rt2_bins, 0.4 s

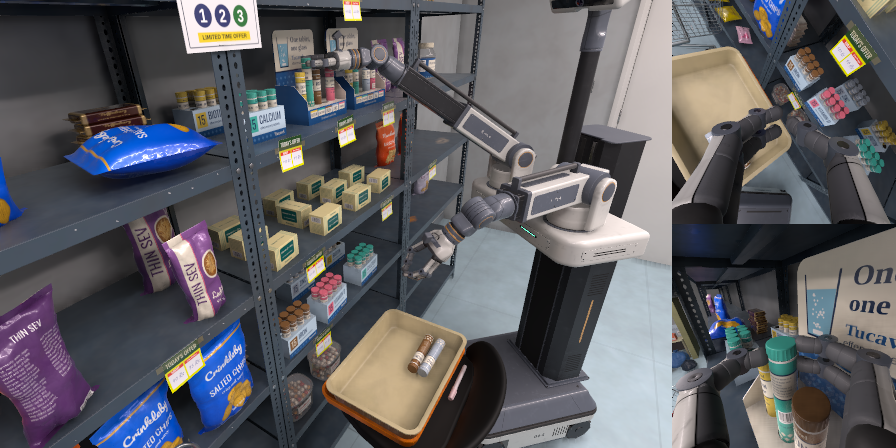R 829 -127 1578, 98 22 -1, 22 -97 -2, 23, tips 0 -22 129, 12 18 130, -12 18 130. L 622 254 1051, 68 -17 -72, 12 -93 34, 4, tips 0 11 146, 12 -9 147, -12 -10 147. Camera 971 1102 1657, -16 -88 -45, -98 20 -4

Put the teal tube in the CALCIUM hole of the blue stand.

0 127 129 113 128 125 126 238 128 127 129 128 128 128 128 128 127 128 128 128 128 128 128 247 128 128 128 128 128 128 128 128 128
